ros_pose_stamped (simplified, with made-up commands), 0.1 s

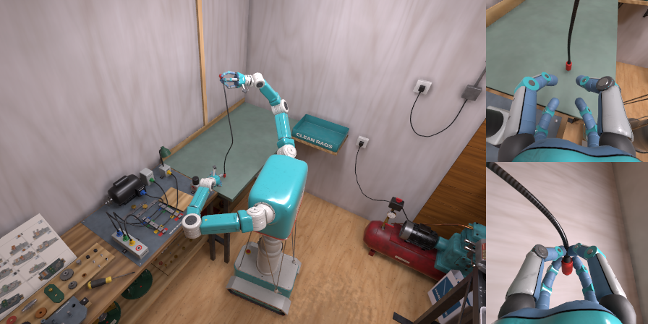R 463 -216 1558, 75 65 13, 22 -43 88, 14, tips 0 -9 121, 9 0 122, 0 18 124, -17 0 124. L 420 -32 976, 11 -84 -53, -65 -46 60, 41, tips 0 27 124, 28 0 123, 0 -27 123, -28 0 124. Base. Camera -177 1114 2226, 27 -71 -65, -92 -38 4
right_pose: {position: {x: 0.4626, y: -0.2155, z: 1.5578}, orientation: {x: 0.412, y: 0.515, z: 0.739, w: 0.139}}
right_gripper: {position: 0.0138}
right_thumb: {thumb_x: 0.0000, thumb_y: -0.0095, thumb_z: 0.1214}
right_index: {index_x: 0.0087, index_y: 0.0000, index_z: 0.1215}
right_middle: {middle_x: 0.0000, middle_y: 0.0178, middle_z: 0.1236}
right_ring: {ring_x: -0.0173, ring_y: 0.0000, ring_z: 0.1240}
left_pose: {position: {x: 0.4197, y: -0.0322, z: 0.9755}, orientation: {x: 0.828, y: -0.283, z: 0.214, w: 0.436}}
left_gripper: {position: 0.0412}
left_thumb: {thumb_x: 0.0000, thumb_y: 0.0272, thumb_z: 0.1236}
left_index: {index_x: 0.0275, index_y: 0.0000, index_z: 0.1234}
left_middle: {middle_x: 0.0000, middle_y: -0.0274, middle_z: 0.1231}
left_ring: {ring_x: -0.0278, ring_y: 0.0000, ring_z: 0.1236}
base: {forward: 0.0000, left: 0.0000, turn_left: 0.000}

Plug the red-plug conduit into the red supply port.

right_pose: {position: {x: 0.4648, y: -0.2365, z: 1.5494}, orientation: {x: 0.412, y: 0.514, z: 0.739, w: 0.139}}
right_gripper: {position: 0.0000}
right_thumb: {thumb_x: 0.0000, thumb_y: 0.0113, thumb_z: 0.1074}
right_index: {index_x: -0.0193, index_y: 0.0000, index_z: 0.0984}
right_middle: {middle_x: 0.0000, middle_y: -0.0192, middle_z: 0.0973}
right_ring: {ring_x: 0.0199, ring_y: 0.0000, ring_z: 0.0969}
left_pose: {position: {x: 0.4193, y: -0.0321, z: 0.9760}, orientation: {x: 0.828, y: -0.283, z: 0.214, w: 0.435}}
left_gripper: {position: 0.0411}
left_index: {index_x: 0.0276, index_y: 0.0000, index_z: 0.1234}
left_middle: {middle_x: 0.0000, middle_y: -0.0275, middle_z: 0.1230}
left_ring: {ring_x: -0.0279, ring_y: 0.0000, ring_z: 0.1235}
